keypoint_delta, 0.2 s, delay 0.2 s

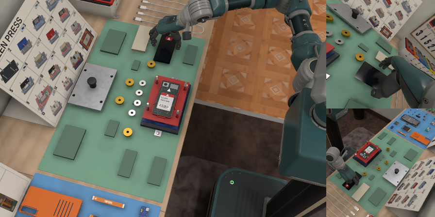R 33 1018 853, 0 100 1, -97 0 26, 75, tips 15 2 124, 24 91 126, 6 92 126, -10 40 66, -21 39 60. Base. Camera 1051, 2 87 49, 100 -2 0

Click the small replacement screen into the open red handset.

R500520500495500502504500500t500500500i500500500m500500500r500500500l500500500 B500500500
